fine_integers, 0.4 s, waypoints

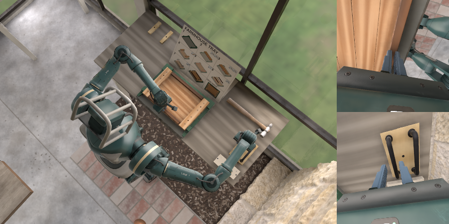R 475 -506 82, 0 0 -100, 0 -100 0, 31. L 336 -30 72, 0 -1 -100, -100 0 0, 7. Base. Camera 58 -470 1744, 16 23 -96, 68 -73 -6
47549,-50597,8153,-31391,12,21,3051,33584,-2969,7154,22145,-22225,96,707,0,0,0

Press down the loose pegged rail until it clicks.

47558,-50603,8128,-31391,12,22,3051,33583,-2967,6950,22146,-22231,86,0,9,3,0
